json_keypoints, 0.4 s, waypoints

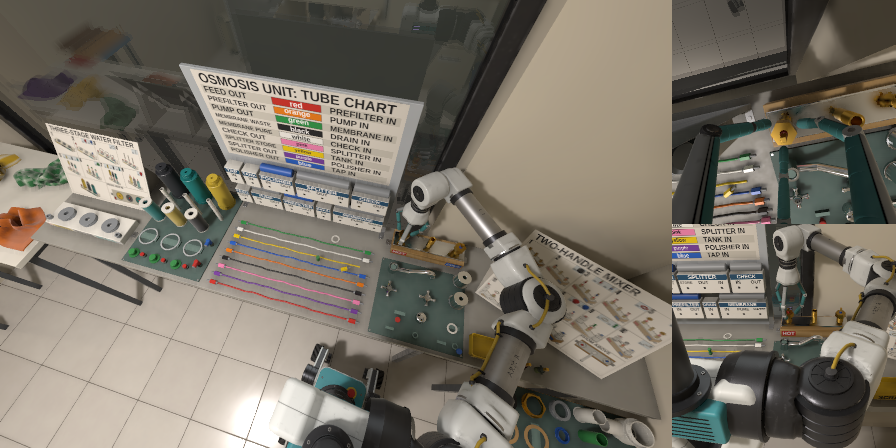R 638 -42 84, 5 3 -100, -60 -79 -5, 45, tips 0 -29 200, 25 14 200, -25 14 199. Base. Camera 101 19 972, 47 19 -86, 36 -93 0
{"arm": {"points": [632.7, -45.7, 204.2, 657.7, -16.1, 86.1, 618.6, -67.6, 82.6], "thumb": [0.0, -28.6, 199.8], "index": [25.0, 14.4, 199.6], "middle": [-25.1, 14.2, 199.2]}, "base": [0.0, 0.0, 0.000]}

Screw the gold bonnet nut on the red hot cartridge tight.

{"arm": {"points": [632.9, -46.6, 204.0, 652.2, -19.4, 85.6, 623.5, -64.8, 82.7], "thumb": [0.0, -22.6, 199.8], "index": [17.0, 10.4, 199.7], "middle": [-18.1, 10.2, 199.2]}, "base": [-0.1, 0.1, 0.000]}
